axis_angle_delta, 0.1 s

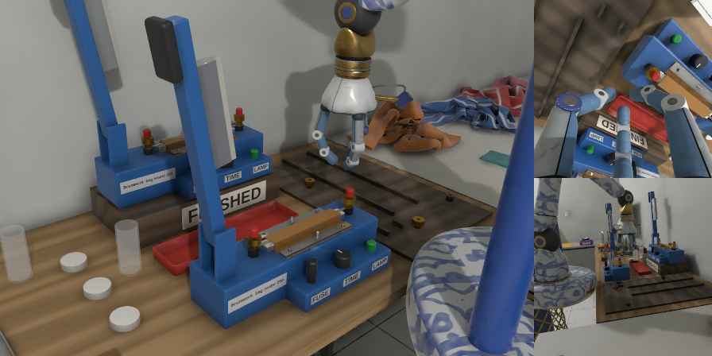R 322 257 152, -1 0 -100, -67 74 1, 21, tips 0 -19 147, 16 9 147, -15 9 145. Base. Camera -540 471 528, 90 -8 -43, -8 -100 3

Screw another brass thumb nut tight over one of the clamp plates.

position: 4.8 0.7 -0.7; rotation: 0.07 -0.22 0.97 1.0; gripper: 5.4; thumb: 0.0 -1.7 0.0; index: 1.6 1.0 0.0; middle: -1.8 1.0 0.1
base: 0.0 0.0 0.0
